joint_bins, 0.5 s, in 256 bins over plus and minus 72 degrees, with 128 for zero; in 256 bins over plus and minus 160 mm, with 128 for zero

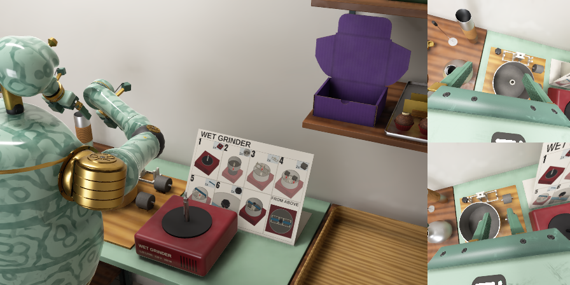R joints 77 -17 -74 63 66 -104 -82, 543 163 322, 58 7 -81, 13 -99 1, 36. L joints 88 74 -89 110 -140 72 32, 526 403 322, 57 8 -82, 13 -99 0, 110. Torso joints 408. Base. Camera -576 -970 1133, 71 50 -49, 57 -82 -2

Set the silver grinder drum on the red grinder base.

129 129 130 134 128 122 132 83 124 131 137 132 126 131 127 255 91 128 128 128
